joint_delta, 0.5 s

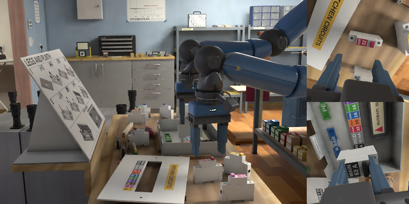R joints -24 47 46 0 -93 108, 635 37 123, 0 0 -100, -99 -12 0, 41. L joints 11 30 76 0 -106 -84, 599 316 116, 0 0 -100, -96 -29 0, 59. Torso joints 781. Base. Camera 679 1156 414, 7 -98 -20, -100 -7 -1

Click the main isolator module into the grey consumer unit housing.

R495503457500540510490
